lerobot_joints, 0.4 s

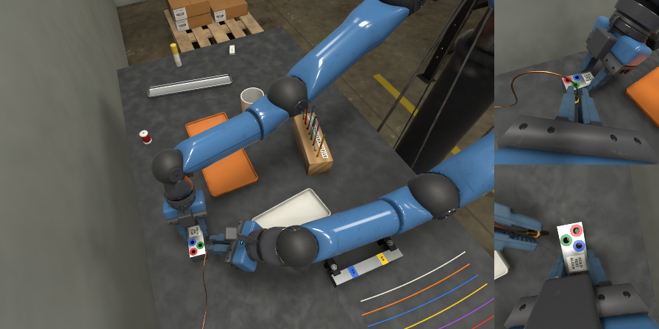R joints 6 63 32 15 -89 -67, 763 -227 35, 13 24 -96, 88 -47 0, 40. L joints -20 47 55 36 -58 135, 749 -151 76, 45 -70 -56, -85 -53 -1, 13. Torso joints 552. Base. Camera 811 93 714, -35 -47 -81, -75 66 -6
{"right_j1.pos": 5.8, "right_j2.pos": 62.6, "right_j3.pos": 31.9, "right_j4.pos": 14.8, "right_j5.pos": -88.6, "right_j6.pos": -67.4, "right_grip.pos": 42, "left_j1.pos": -20.4, "left_j2.pos": 46.6, "left_j3.pos": 55.0, "left_j4.pos": 36.3, "left_j5.pos": -57.6, "left_j6.pos": 135.1, "left_grip.pos": 14, "t1.pos": 552.4, "forward.pos": 0.0, "left.pos": 0.0, "turn_left.pos": 0.0}

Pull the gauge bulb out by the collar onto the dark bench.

{"right_j1.pos": 5.8, "right_j2.pos": 62.6, "right_j3.pos": 31.7, "right_j4.pos": 14.8, "right_j5.pos": -88.4, "right_j6.pos": -67.5, "right_grip.pos": 2, "left_j1.pos": -20.1, "left_j2.pos": 46.0, "left_j3.pos": 51.8, "left_j4.pos": 38.3, "left_j5.pos": -55.1, "left_j6.pos": 131.7, "left_grip.pos": 9, "t1.pos": 552.5, "forward.pos": 0.0, "left.pos": 0.1, "turn_left.pos": 0.0}
